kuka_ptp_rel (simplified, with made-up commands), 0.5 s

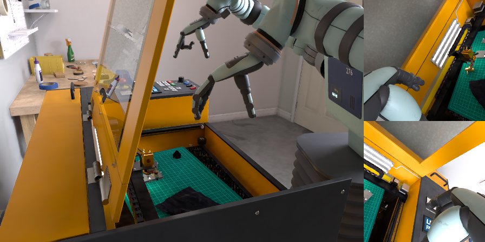R joints 114 68 -72 109 -130 101 -143, 531 -143 327, 0 0 -100, 100 0 0, 60, tips 13 -11 103, 13 89 104, 5 36 64. L joints 71 89 -30 128 113 -105 91, 463 269 282, 0 0 -100, -100 0 0, 81, tips 13 10 103, 18 -89 104, 3 -90 105. Torso joints 191. Camera 521 774 459, 4 -93 -36, -100 -4 0

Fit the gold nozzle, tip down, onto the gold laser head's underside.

R: PTP_REL {A1 -7.13, A2 -5.40, A3 0.77, A4 5.26, A5 -10.70, A6 -3.89, A7 23.88}
R: GRIP(29.9)
R: SET_thumb({thumb_x 0.3, thumb_y 21.3, thumb_z 1.2})
R: SET_index({index_x -0.6, index_y -23.3, index_z 1.0})
